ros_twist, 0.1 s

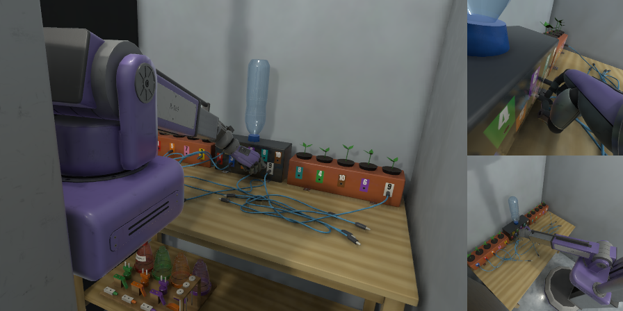R 777 -37 30, 42 -9 -90, -2 -100 9, 0, tips 17 38 104, 19 58 103, 7 33 70, -8 28 63, -17 31 56. Base. Camera -305 -371 444, 89 35 -30, 38 -92 5

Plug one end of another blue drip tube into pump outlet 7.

twist: {linear: {x: 0.027, y: 0.006, z: 0.003}, angular: {x: 0.00, y: 0.00, z: 0.00}}
gripper: {position: 0.000}
thumb: {thumb_x: 0.000, thumb_y: 0.000, thumb_z: 0.000}
index: {index_x: 0.000, index_y: 0.000, index_z: 0.000}
middle: {middle_x: 0.000, middle_y: 0.000, middle_z: 0.000}
ring: {ring_x: 0.000, ring_y: 0.000, ring_z: 0.000}
little: {little_x: 0.000, little_y: 0.000, little_z: 0.000}
cmd_vel: {linear: {x: 0.000, y: 0.000}, angular: {z: 0.00}}
